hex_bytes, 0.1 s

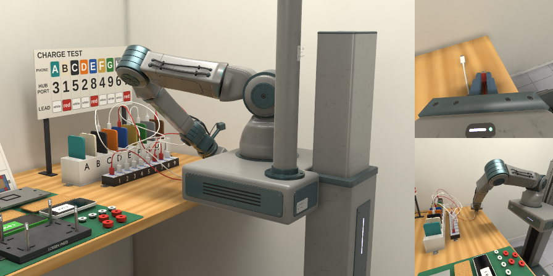R 80 487 1855, 57 67 47, 64 0 -77, 11. Base. Camera 503, 0 20 98, 100 0 0

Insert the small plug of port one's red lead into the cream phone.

8307FC7D3800800800FF5800800800
